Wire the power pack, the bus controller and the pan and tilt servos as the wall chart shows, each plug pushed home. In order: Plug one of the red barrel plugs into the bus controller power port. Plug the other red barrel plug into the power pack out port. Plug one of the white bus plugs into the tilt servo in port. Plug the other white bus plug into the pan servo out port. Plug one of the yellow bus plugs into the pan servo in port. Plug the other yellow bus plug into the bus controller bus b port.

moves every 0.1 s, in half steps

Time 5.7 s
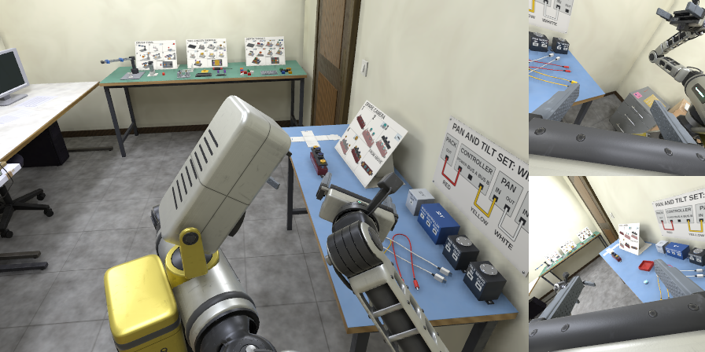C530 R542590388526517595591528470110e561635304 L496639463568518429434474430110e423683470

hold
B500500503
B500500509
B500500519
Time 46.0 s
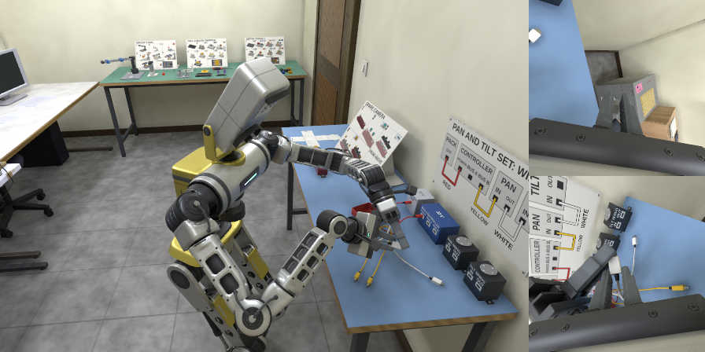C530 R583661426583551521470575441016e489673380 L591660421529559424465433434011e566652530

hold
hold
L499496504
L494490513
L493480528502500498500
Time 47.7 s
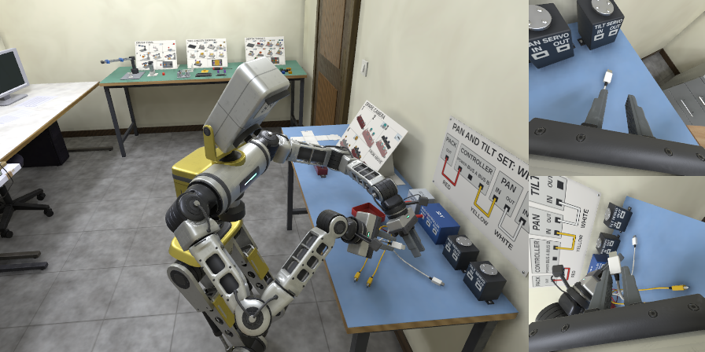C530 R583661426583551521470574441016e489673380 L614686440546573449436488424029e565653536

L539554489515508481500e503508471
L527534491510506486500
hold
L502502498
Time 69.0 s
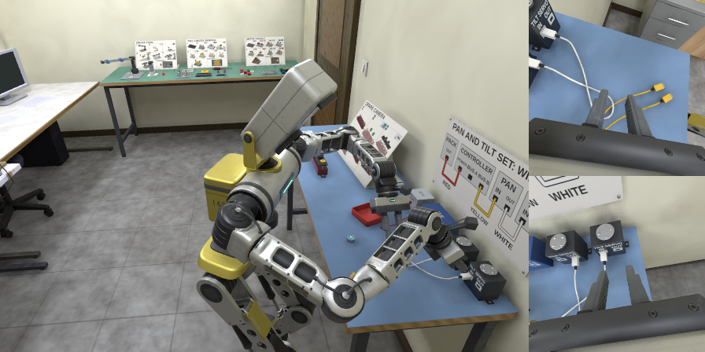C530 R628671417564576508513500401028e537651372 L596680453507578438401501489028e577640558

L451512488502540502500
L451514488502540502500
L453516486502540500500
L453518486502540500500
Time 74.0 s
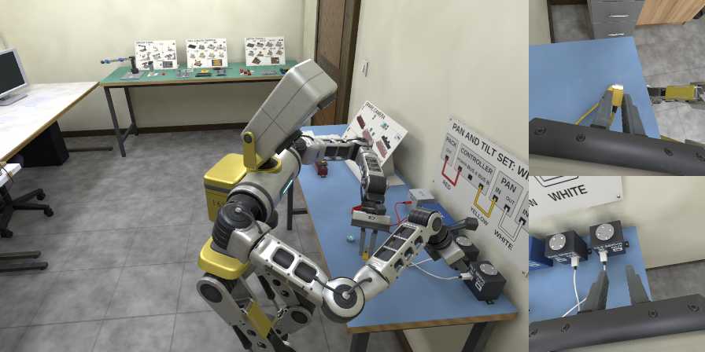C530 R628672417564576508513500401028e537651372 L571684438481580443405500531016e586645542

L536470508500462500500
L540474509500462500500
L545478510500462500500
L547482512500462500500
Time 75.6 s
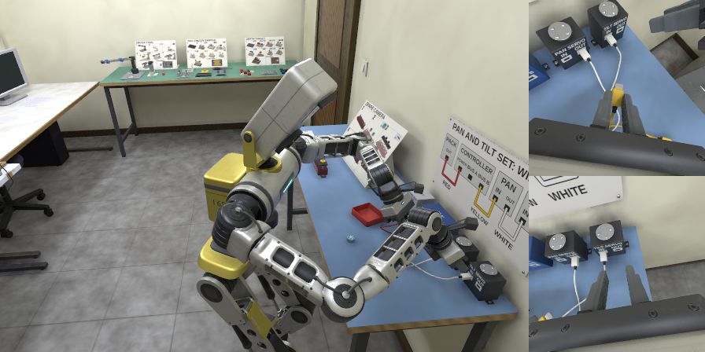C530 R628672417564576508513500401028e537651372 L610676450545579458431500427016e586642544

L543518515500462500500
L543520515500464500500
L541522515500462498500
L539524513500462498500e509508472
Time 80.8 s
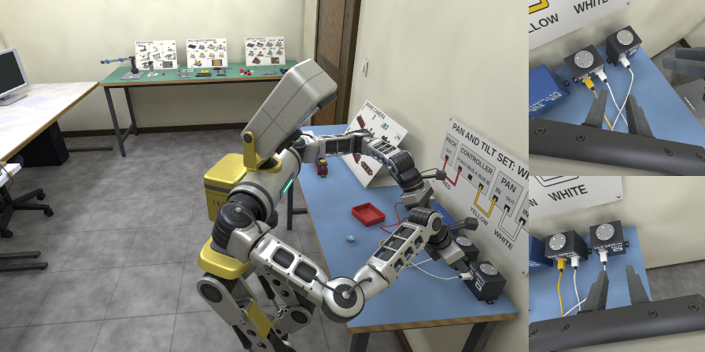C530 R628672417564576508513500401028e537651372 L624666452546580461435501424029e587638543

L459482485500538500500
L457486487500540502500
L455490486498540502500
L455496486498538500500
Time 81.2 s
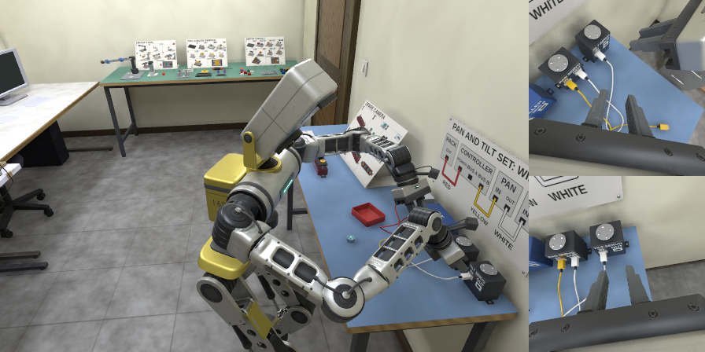C530 R628672417564576508513500401028e537651372 L613663448531580448414500449029e586637545

L452502484500538500500
L452506484500538500500
L454510484500538500500
L457516485500538500500
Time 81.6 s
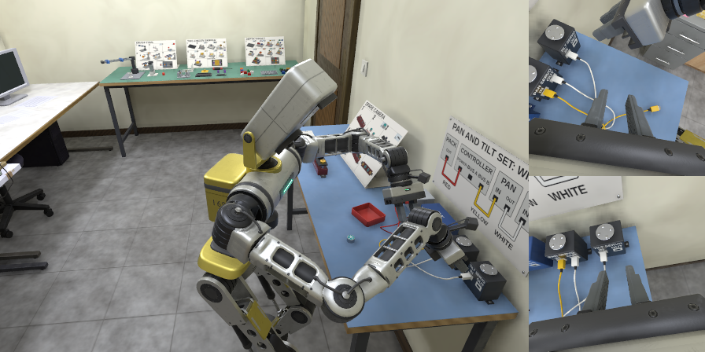C530 R628672417564576508513500401028e537651372 L603664445516580442403501475029e585638546

L457520485500540500500
L457522487500540500500
L461524489498538502500
L463528488498538502500e501510496
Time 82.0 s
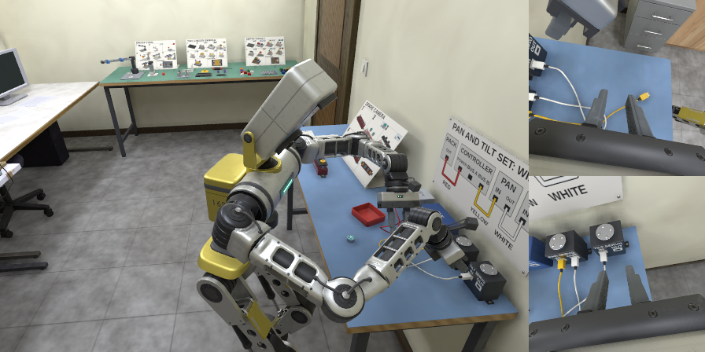C530 R628672417564576508513500401028e537651372 L595669442498580440400500504029e585641545

L465530488500538500500
L466532490500538500500
L468534492500538500500
L470536491500540500500
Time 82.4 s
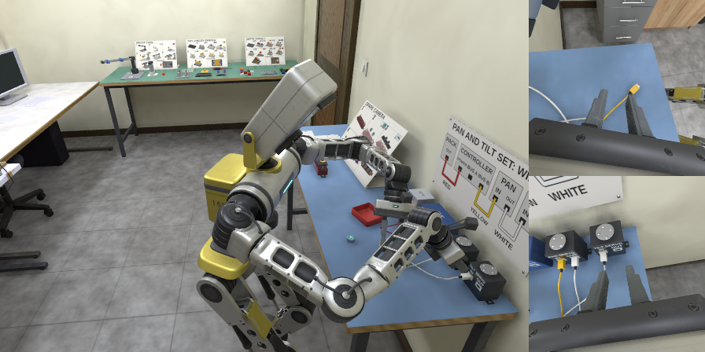C530 R628672417564576508513500401028e537651372 L588676440481580442405500531029e586644543

L472536491500540500500
L474538492500538500500
L477538494500538500500
L479540496500538500500
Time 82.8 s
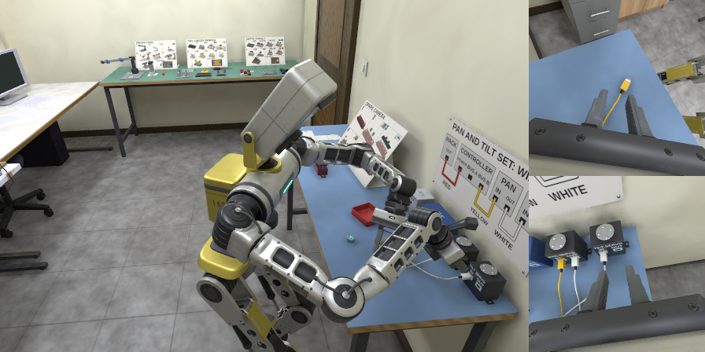C530 R628672417564576508513500401028e537651372 L582684439465579450418500557029e587649537

L481540495500538500500
L481540495500538500500
L483532497500532500500
L487526498500524500500
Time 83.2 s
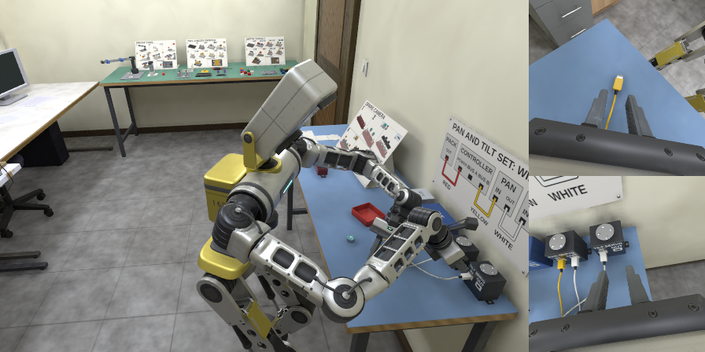C530 R628672417564576508513500401028e537651372 L578692438454579460435500576029e588653530

L494514499500512500500
hold
hold
L495510495
L490520490
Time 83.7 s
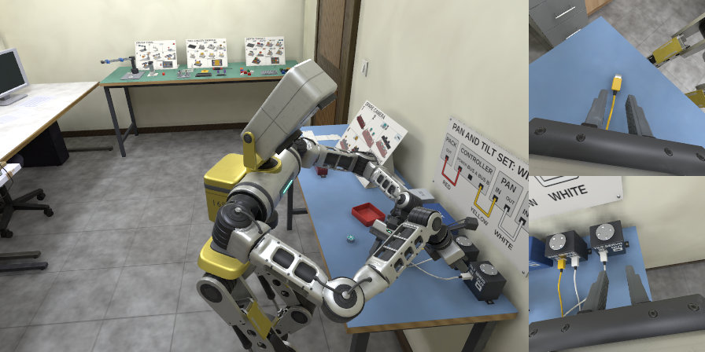C530 R628672417564576508513500401028e537651372 L578693438453579462438500578029e588654529

L481530485
L479536483
L479536483
L483530485
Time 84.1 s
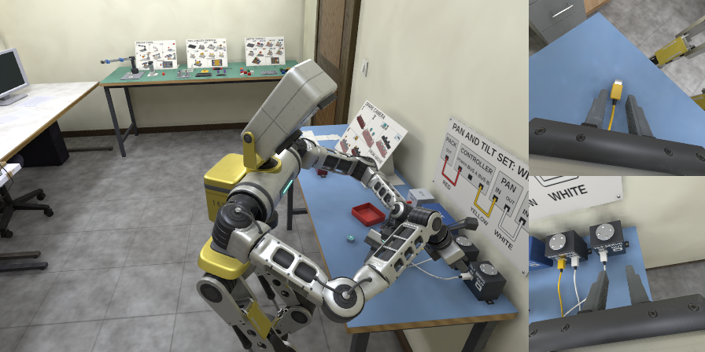C530 R628672417564576508513500401028e537651372 L574700434452579462438500578029e587658526

L488522488
L493514493
L498506498
L498502500
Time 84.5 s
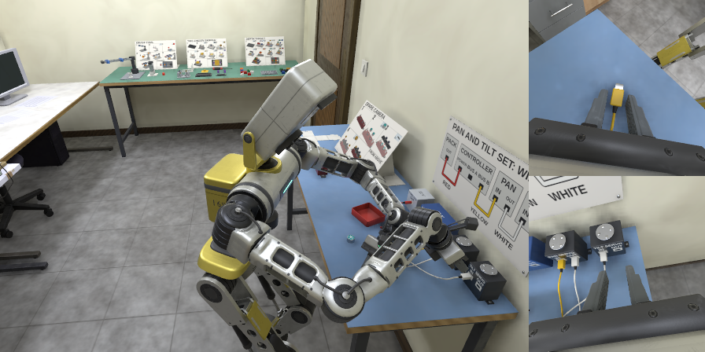C530 R628672417564576508513500401028e537651372 L572704432453579462438500578029e587660525

hold
L500500500500500500471
hold
hold
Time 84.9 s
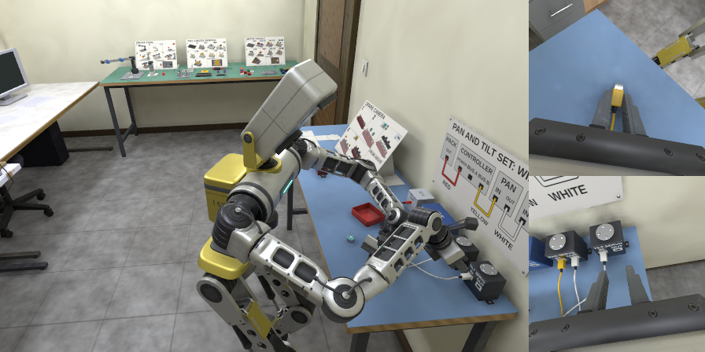C530 R628672417564576508513500401028e537651372 L572704432453579462438500578016e586660525

hold
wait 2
L500486500
L500472500500498500500
L502458502500490500500
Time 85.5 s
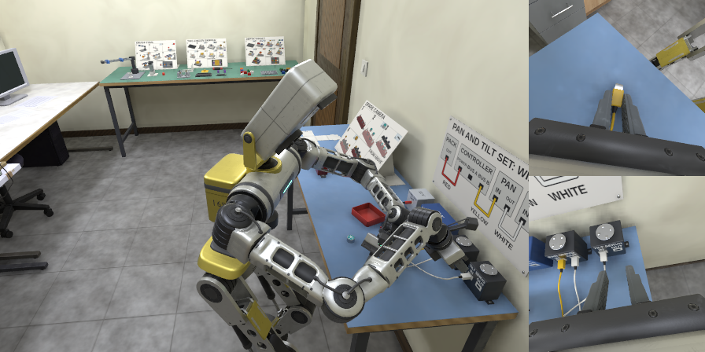C530 R628672417564576508513500401028e537651372 L572702432453579462437500578016e587659525

L504452501500482500500
L508448501500474500500
L511448502500466502500
L511450504498464502500
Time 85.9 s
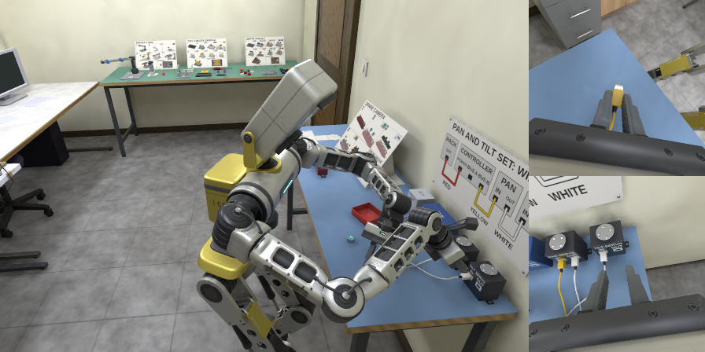C530 R628672417564576508513500401028e537651372 L573692432459579455426500567016e588654530

L511450504498462500500
L514452508500462500500
L518454511500462500500
L523456516500462500500e497466531
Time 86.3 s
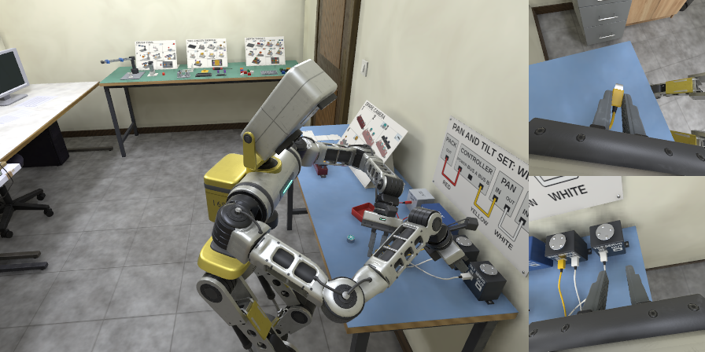C530 R628672417564576508513500401028e537651372 L576680434475579444409500541016e587649536

L526458520500462500500e495468531
L527460524500462500500
L529464525498462500500
L531470527500462500500
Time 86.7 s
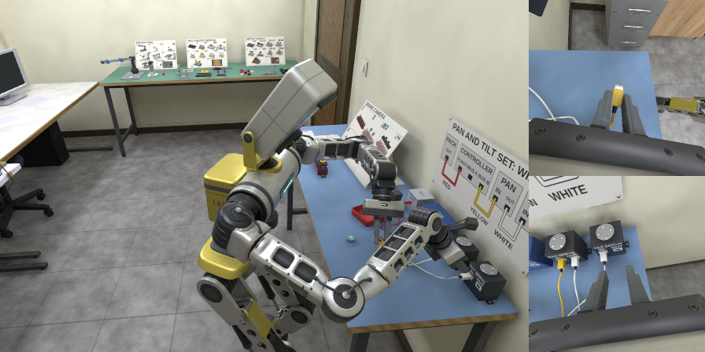C530 R628672417564576508513500401028e537651372 L582672439492579439401500514016e586643544

L536474530500464500500
L539478534500464500500
L539482536500462500500
L541486535500462500500
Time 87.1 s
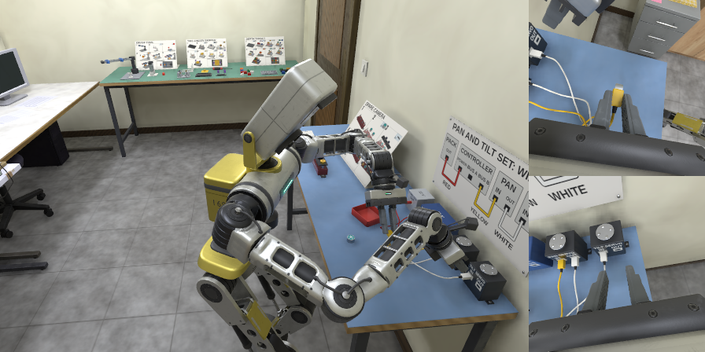C530 R628672417564576508513500401028e537651372 L590667446509579439401500486016e583640550

L541492535500462500500
L541496537500462500500
L541500537500462500500
L543504537500462500500
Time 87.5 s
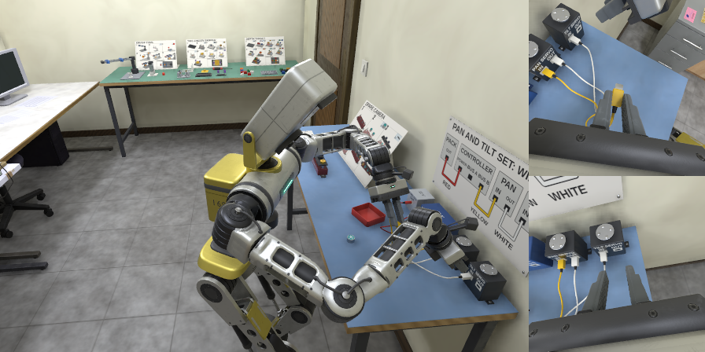C530 R628672417564576508513500401028e537651372 L599666454525578443409500459016e580639555

L543508537500462500500
L541514537500462498500
L541518535500462498500
L541520533500462500500
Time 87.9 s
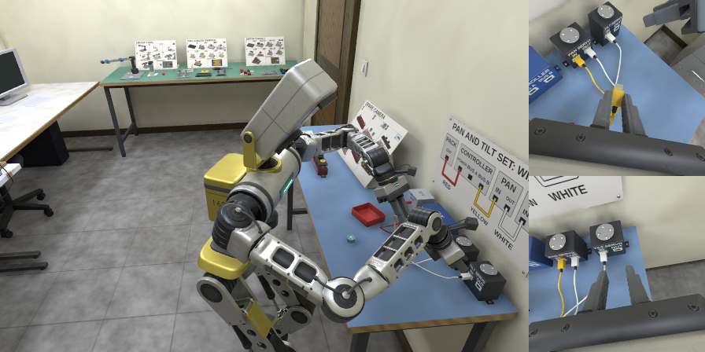C530 R628672417564576508513500401028e537651372 L608668462541578452424500435016e577639558

L541520533500462500500
L540524531500462500500e500502500
L538528530500462500500
L537530528500462498500
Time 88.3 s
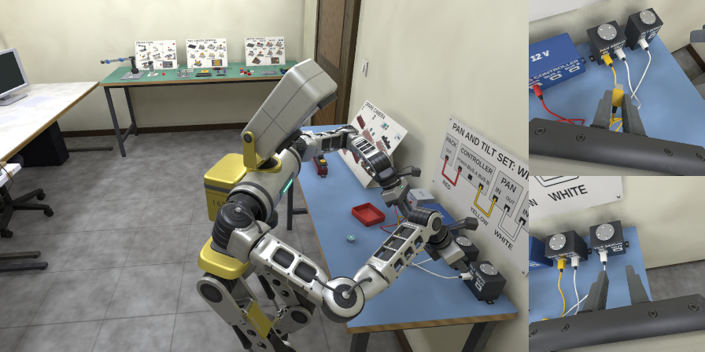C530 R628672417564576508513500401028e537651372 L615673468551578464442500419016e577640558

L536534528500462500500
L535534526500462500500
L532536523502462500500
L530538519502462498500
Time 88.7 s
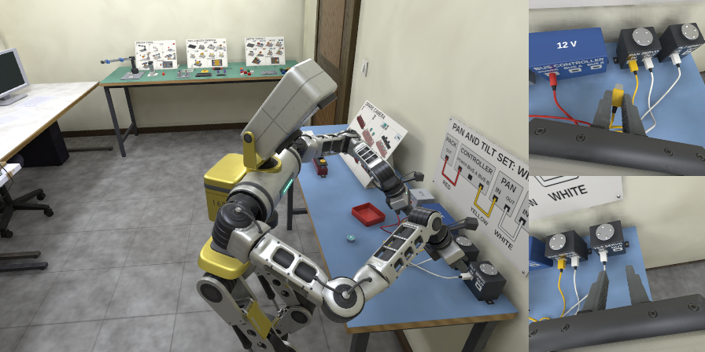C530 R628672417564576508513500401028e537651372 L624681474560578481470500405016e579644555

L528542517500462498500
L527542515500462498500
L527542513500464500500
L523534512500470500500
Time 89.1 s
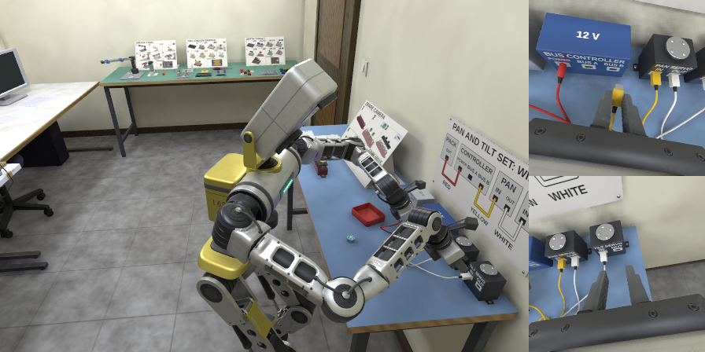C530 R628672417564576508513500401028e537651372 L630690477563577498497500400016e581649549

L516526509500476500500
L507514505
L502506502500496500500
L500500502
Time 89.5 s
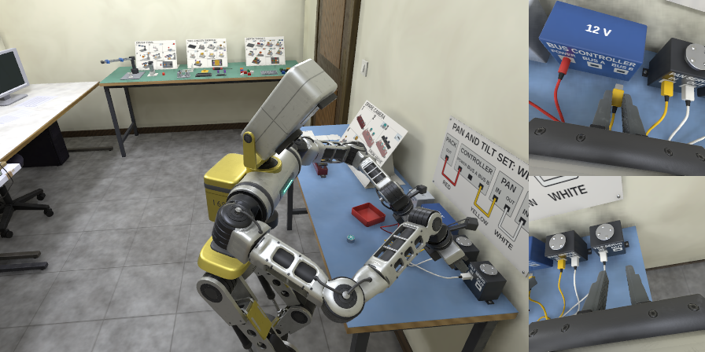C530 R628672417564576508513500401028e537651372 L632693479563577505508500400016e582651546

hold
L500500500
L508502501500500502500
L518506501
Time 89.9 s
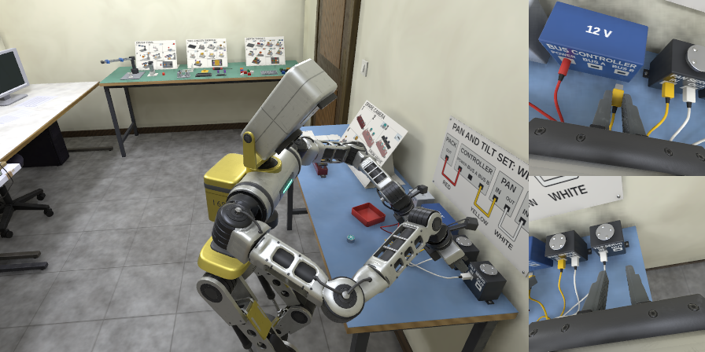C530 R628672417564576508513500401028e537651372 L633694479562578506509500400016e582651546

L525506502499500504500
L525506502e504492497
L521502502
L516502501
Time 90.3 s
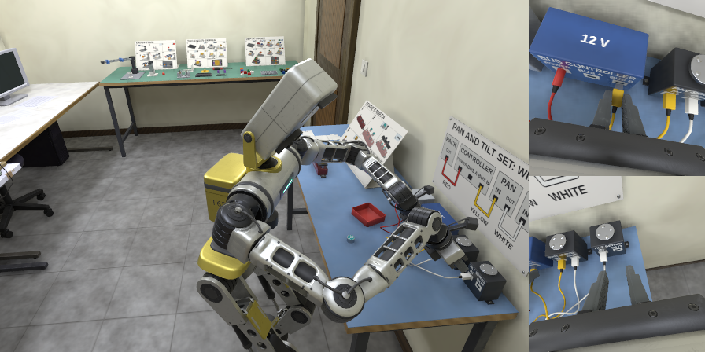C530 R628672417564576508513500401028e537651372 L638695479561579505509500400016e583650546

L516500501
L516498501
L519498503
L523498502
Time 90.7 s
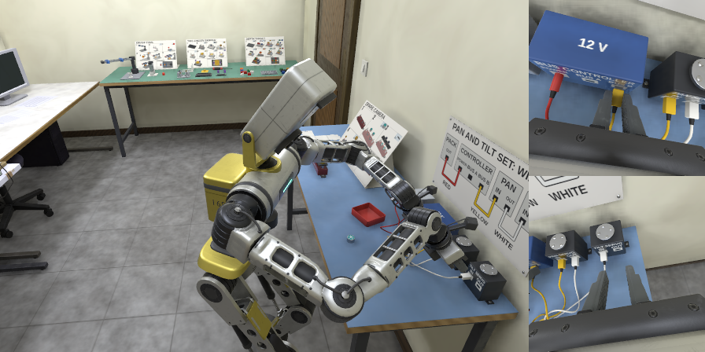C530 R628671417564576508513500401028e537651372 L639695479560580505508500400016e583650545

L523498502
L521498502
L517498503
hold
hold
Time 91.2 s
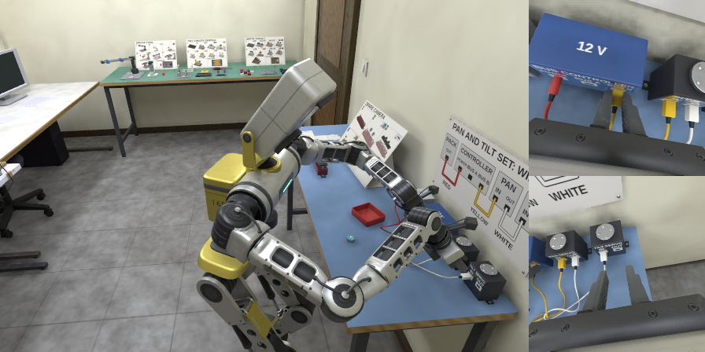C530 R628671417564576508513500401028e537651372 L640695479560580505508500400016e583650544

L508498501499500496500
L502498502500500498510
L500498500500500500508
R496500501500500500540
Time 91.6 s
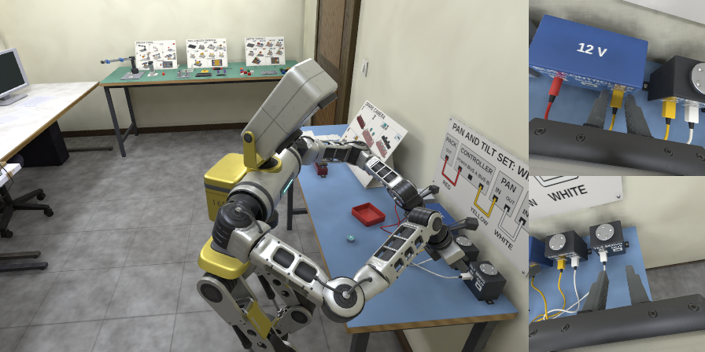C530 R628672417564576508513500401029e537651372 L641695479559580505508500400024e583650545

R478496500500500500540 L491490497
R455492498500500500528 L482476499
R432488496 L472460503
R418486498 L467448508500500498540
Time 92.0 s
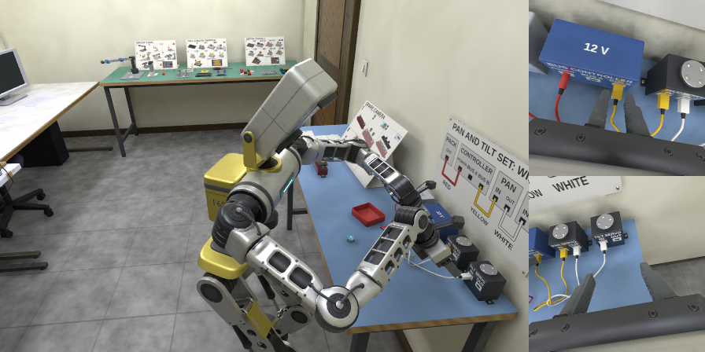C530 R617670417564576508513500401070e533653367 L636689480560580505508500400024e583649546

R412484497 L463440519500500500540
R412484497 L459438532500500500540
R424488497 L459440546500500500540
R443492500 L461444556500500502540
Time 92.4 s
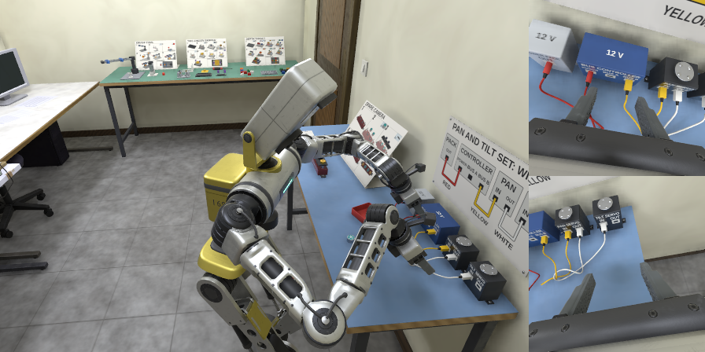C530 R602667416565576508513500401070e525654359 L629677486560580505508500400059e580643553

R469496499 L464448561500500502511
R490498500 L465454563
L469464556
L479474544
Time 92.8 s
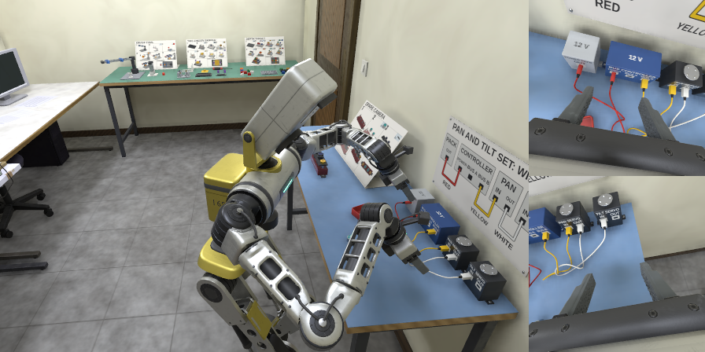C530 R598666416564576508513500401070e524654358 L621667500560580505508500400070e572637565

L490486524
hold
L500500500
hold
